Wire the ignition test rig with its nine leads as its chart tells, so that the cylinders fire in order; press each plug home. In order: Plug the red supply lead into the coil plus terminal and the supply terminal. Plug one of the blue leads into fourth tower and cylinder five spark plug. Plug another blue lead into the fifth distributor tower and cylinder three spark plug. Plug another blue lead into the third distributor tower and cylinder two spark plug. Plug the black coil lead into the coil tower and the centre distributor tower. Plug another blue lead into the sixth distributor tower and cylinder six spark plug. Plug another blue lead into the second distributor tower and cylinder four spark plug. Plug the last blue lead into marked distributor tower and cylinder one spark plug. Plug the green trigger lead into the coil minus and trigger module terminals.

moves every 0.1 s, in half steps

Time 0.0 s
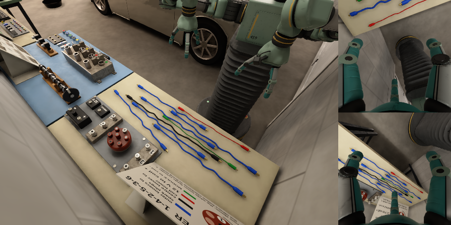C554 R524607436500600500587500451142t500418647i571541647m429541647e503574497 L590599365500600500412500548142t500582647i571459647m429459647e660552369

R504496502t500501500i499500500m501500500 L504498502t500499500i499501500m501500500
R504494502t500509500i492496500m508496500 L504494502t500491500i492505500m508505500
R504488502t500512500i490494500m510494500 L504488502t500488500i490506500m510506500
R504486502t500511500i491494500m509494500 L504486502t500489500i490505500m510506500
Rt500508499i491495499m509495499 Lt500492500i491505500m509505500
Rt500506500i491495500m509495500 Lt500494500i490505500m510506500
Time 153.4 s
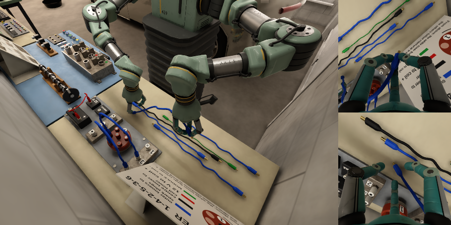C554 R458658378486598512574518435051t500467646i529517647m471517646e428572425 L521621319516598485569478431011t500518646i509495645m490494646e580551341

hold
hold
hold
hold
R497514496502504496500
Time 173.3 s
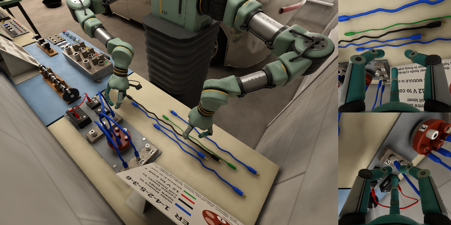C554 R441643370473587460453451426020t500484645i516511646m485509646e409566439 L530641329486599499592513463052t500534647i529483646m470483647e602561350

R527478564512482499500 L546510481493514483500e496496498
R518492557516474499500t500496501i503501501 L546510481493514483500
R512502551519468499500 L546510481492514485500
R505512546522464498500t500498500m499500500 L547510484492514485500
R504518545522462496500t500499500 L549512485495514484500
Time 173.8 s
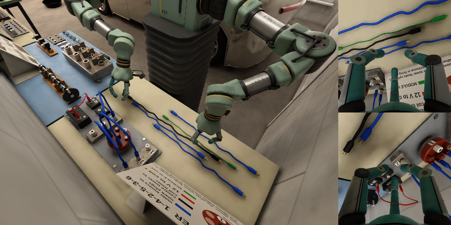C554 R445641381481592465468461414031t500476646i521512647m480512646e406561443 L540644324497600495589500454052t500534647i529483646m470483647e604561351

R501520541522460496500 L547510484495514484500
R501520541524460497500 L548510482495514484500
R501520541524460497500 L545510483494514486500
R501520541524460497500 L545512483494514486500
R499520540522460496500 L544512485493512487500
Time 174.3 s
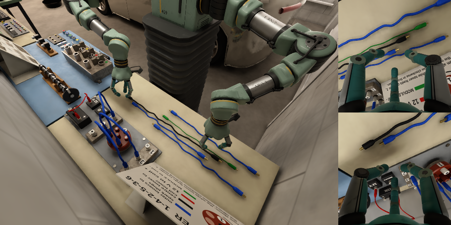C554 R446646390491597478494477403032t500476646i521512647m479512646e403562447 L550647320508599491583489445052t500534647i529483646m470483647e605561352

R501520541522460496500 L544514485493512487500
R501520541524460497500 L544514485493512487500
R501520541524460497500 L543516487495510488500
R500524543522464498500 L540518487496508491500
R501528546519468499500 L537520485
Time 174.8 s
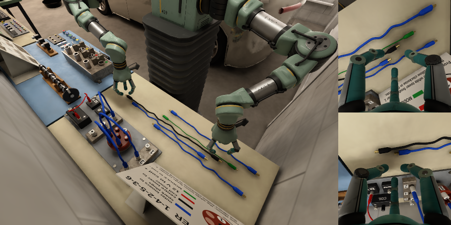C554 R446651398498600493522494403032t500476646i521512647m479512646e402564448 L559651316515598487577480439052t500534647i529483646m470483647e607562353

R502538553514476498500 L536522487498504495500
R503542558510482498500 L533520488
R503532547 L523514494
L513504498498502499500
hold
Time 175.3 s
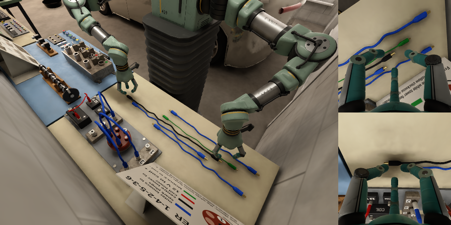C554 R447658408499600500534500406032t500476646i521512647m479512646e400569451 L565655313517597486575478438052t500534647i529483646m470483647e608563354

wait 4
R499498502
L498496504
hold
R499498502 L498496504
hold
hold
hold
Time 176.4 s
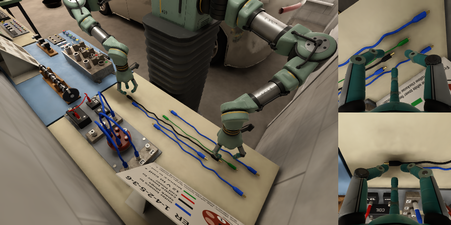C554 R446659407499600500534500406032t500476646i521512647m479512646e401569451 L565655313517597485575477438052t500534647i529483646m470483647e608563354

R500520504
R500542504500498500500
R502558505
R500558504500496500500
R500552504
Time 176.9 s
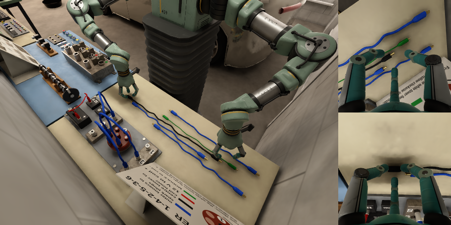C554 R446668408500600500535500406032t500476646i521512647m479512646e402575451 L565655313517597485575477438052t500534647i529483646m470483647e608563354

R500544504
R501528503
R501514503
R500506504500500500500
Rt500504500i497499500m503499500
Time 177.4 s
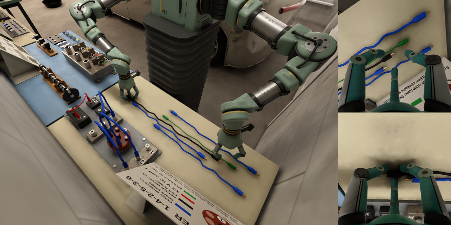C554 R447672408500600500536500407031t500476646i520511646m479511646e403579451 L566655313517597485575477438052t500534647i529483646m470483647e608563354

Ri496498500m504498500
Rt500504500
Rt500504500i496498500m504498500
Rt500505500i497498500m504498500
Ri497498500m499500500
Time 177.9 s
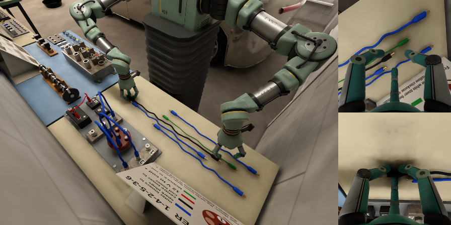C554 R447672408500600500536500407023t500480647i516509646m483510647e403579451 L565655313517597485575477438052t500534647i529483646m470483647e608563354

Rt500501500i500499500m501500500
Rt500509496i490494495m511494495
Rt500517491i480488487m522487487
Rt500522487i473485480m528484480
Rt500517491i474489483m528485481
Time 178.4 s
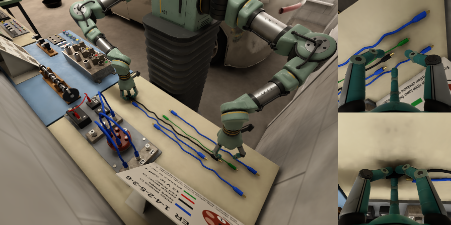C554 R446672407499600500536500407011t500488643i510501642m484509645e403580451 L565655313517597485575477438052t500534647i529483646m470483647e608563354

R501502507t500515492i476492485m527486483
Ri483502493m527484483
Rm526483482
Ri482503492m526482482
hold
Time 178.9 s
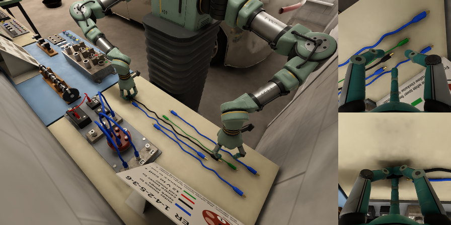C554 R446672408499600500536500407009t500489643i508499641m484510645e403580451 L565655313517597485575477438052t500534647i529483646m470483647e608563354

Ri481504491m526481481
R506480501499500497500
R515440492498502495500
R525400482495502493500t499512493i481505491m527480479
R535376473494504490500
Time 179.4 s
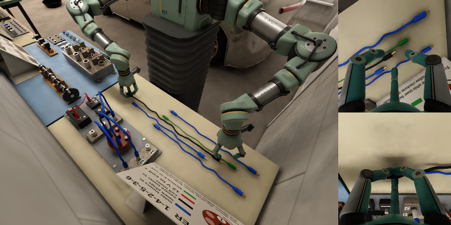C554 R449662406502600498535498406009t500489643i507501641m483510646e402575451 L565655313517597485575477438052t500534647i529483646m470483647e608563354

R544374469491504486500i481506492
R551376463490504484500
R554380461487506482500t499511494i482506492m528479478
R554380458488506480500e503446490
R554380458488506480500t500513492i483492487m529484480
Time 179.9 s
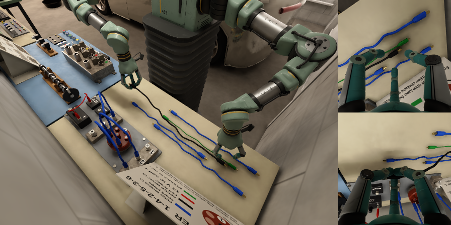C554 R460637397514599490530486406009t500490643i506502641m482509646e402559448 L565655313517597485575477438052t500534647i529483646m470483647e608563354

R554380458488506480500
R555380459485506481500
R555380459485506481500
R555382459485506481500
R555382459488506480500i482496488m526481481
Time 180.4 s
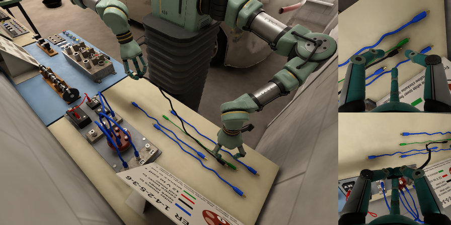C554 R472612387526594480523473406008t500490643i507499641m484511646e404547446 L565655313517597485575477438052t500534647i529483646m470483647e609563354

R555382459488506480500
R555382459486506479500
R555382459485506481500
R555380459485506481500
R555380459485506481500 L498498504
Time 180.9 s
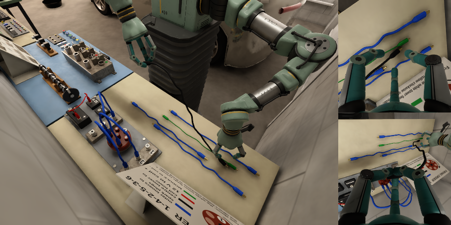C554 R484588377537588470515462409008t500490643i507499641m484511646e409536443 L565655313517597485575477438052t500534647i529483646m470483647e609563354

R555382459486506479500 L496504500
R544402467489504483500i482497489m526480481 L494508499500498500500
R528438481 L493512496
L493508496
hold
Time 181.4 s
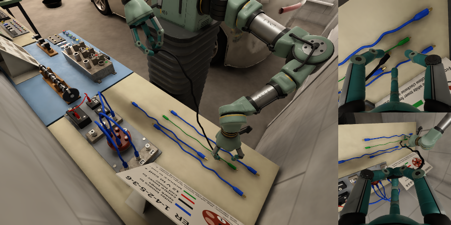C554 R491573371544582464509456411008t500490643i507500641m484510646e413529440 L564657312517597486575477438052t500534647i529483646m470483647e607564353

L497498501500500500500
hold
hold
Ri481497488m526479480
hold
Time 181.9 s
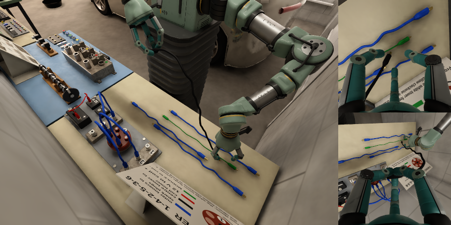C554 R491573371544582464509456411008t500490643i507500641m483510646e413529440 L564657312517597486575477438052t500534647i529483646m470483647e606565353

L495506504502498501500e485498490
L485522508505494503500
L476534512507492504500t500498499i497501499m503502499
L474538516507492504500t500490497i488507496m513507496
Ri482498489 L478536516t500498499i497502499m503502499
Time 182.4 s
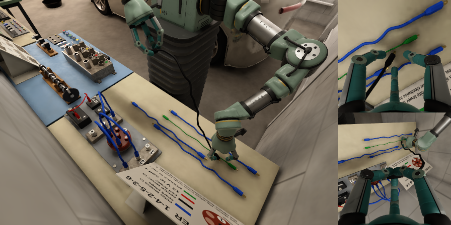C554 R491573371544582464509456411008t500490643i507500641m483509646e413529440 L560663314516598490578481441039t500528645i523486644m477487645e602566350

L480532517t500490497i488507496m512507496
L485524515502500501500t500503502i503498502m497498502
L490514511t500496500i495503499m505503499
Lt500505502i507496503m493496503
Lt500503501
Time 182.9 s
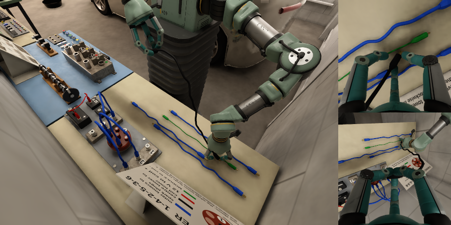C554 R491573371544582464509456411008t500490643i507500641m483509646e413529440 L558668315516598491579482441037t500528646i522487645m478487645e599568349

hold
Lt500497501i497502501m503502501
Li496502500
Lt500495500i496503500m505503500
Lt500494500i495503500m505503500
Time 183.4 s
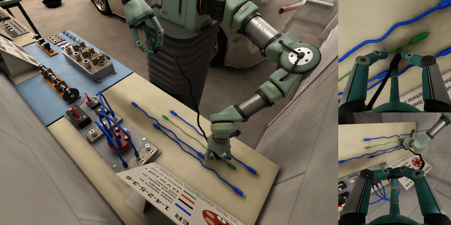C554 R491573371544582464509456411008t500490643i507500641m483509646e413529440 L558668315515598491578482441033t500525647i522487647m479488647e599568349

Lt500494500m505503500
Lt500495500i495503500m505503500
Lt500495500i495503500m505503500
Lt500495500i495503500m505503500
Ri481499489m526479480 Lt500497500i495503500m506503500
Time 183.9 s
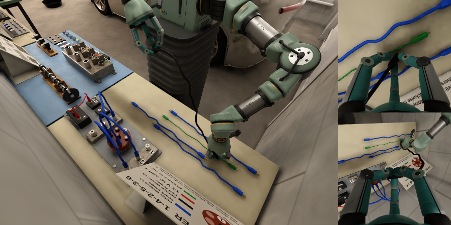C554 R491573371544582464509456411008t500490643i507500641m483509646e413529440 L558668315515598491578482441018t500517647i515492647m486491648e599568349

Lt500501500i495503500m501501499
Li495503500
Lt500493497i494503496m509506495
Ri484494488m530485480 Lt500483492i484509489m521512488
Lt500479490i481511486m526514484
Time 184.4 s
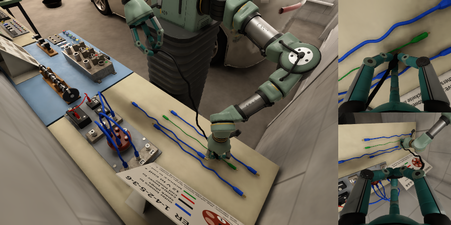C554 R491573371544582464509456411008t500490642i507500641m483510646e413529440 L558668315516598491578482441012t500516646i511495646m488493647e599568349

Lt500482491i480510487m523513485
Ri483495488m528482480
Lm522514486
Ri482496488m526481480
Li479508487
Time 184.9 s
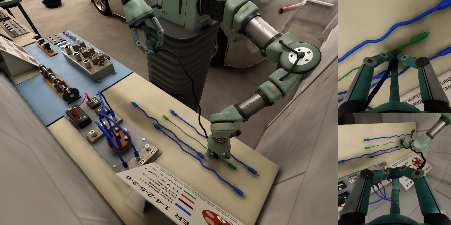C554 R491573371544582464509456411008t500490642i507499641m484511646e413529440 L558668315516598491578482441012t500515646i512495646m489492647e599568349

hold
Rm526480480
R495520509 L495478506
R485560519 L487444511
R476600528500502500500 L480412517499500502500m521515485
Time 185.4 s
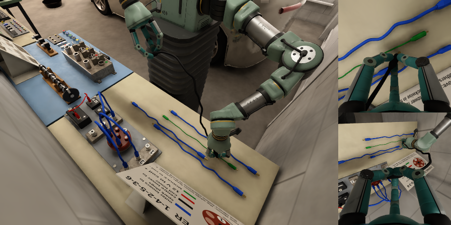C554 R490578373544582464509456411008t500490643i507499640m484510646e412531441 L557663316515598491579483441012t500515646i511495646m488492647e600567349

R471620534502502501500 L477394522
R470626536i482497488m525480480 L474390525501500503500t500482490i478508486m523516484
R471626534501500503500e470596514 L474390525t500480489i475510483m526517481
R472628535501502503500e473598517 L474392525501500503500t500478487i473511481m528518478
R473628533e475598521 L472392524501502503500t500477486i472512479m529519476
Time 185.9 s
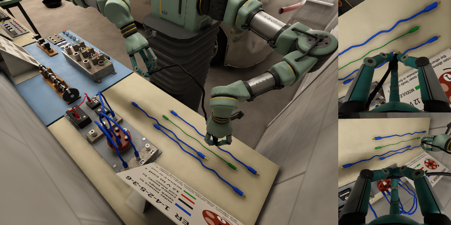C554 R483605379542583464509457410008t500489643i507499640m483510646e405549444 L551641321513599491579484441011t500515646i511495645m488493647e605560352

R472628535501502503500e481600524 L471392525
R471626534i482498489m525479480 L471390525501502503500
R471628534503500504500 L471392525
R471628534 L473392526501500503500
R471628534503502504500 L471392525
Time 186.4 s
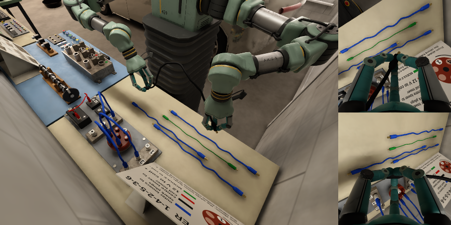C554 R477633385541584465509458410008t500489643i506499640m483509646e401570451 L545619325511599491579486440011t500514646i511495645m488493647e606555352

R471626534 L471392525501502503500
R473624533501502503500 L471392525i472511480
R474618532 L473392526502502501500
R479606527501502503500 L471392525502502501500
R482592522 L471392525501500503500e471444491
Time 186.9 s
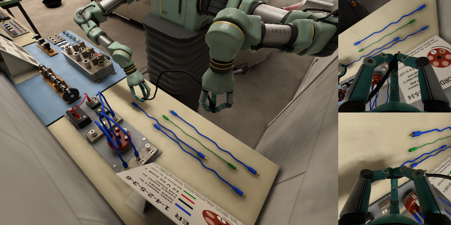C554 R472658391539585465508459409008t500489643i506499640m483509646e401588460 L539597330509599492578488439011t500514646i511495645m488493647e603547351

R487576516 L475410521501500503500
R492562511 L487442516t500479488i474509483m526518480
R497542505t500507496i491498495m514489492 Lt500484491i479505488m521516485
R500522504t500499500i499500500m501500500 L500492504
Rt500499500i501501500m499501500
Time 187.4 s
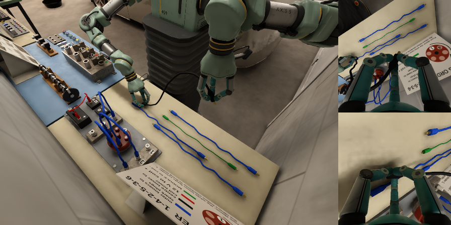C554 R471669393539585465508459409011t500488643i507499641m481510647e403596463 L537587332508599492578489439011t500514646i510494645m487493647e600541350

R501500503t500498500i502502500m498501500
Rt500497500i502502500m498500499
Rm499500499
hold
Rt500501500
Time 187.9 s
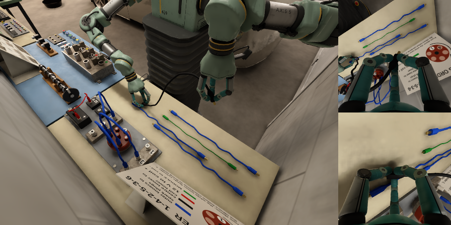C554 R471669393539585465508459409016t500485643i509501641m479511646e403597463 L537588332508599492578489439011t500514646i510494645m487493647e600541350

Rt500501500 Lm523515484
hold
R497488505500498500500t500491502i510507503m495503500
R493472510t500488503i513510504
R487462511503494504500t500488503i513511504m495504500
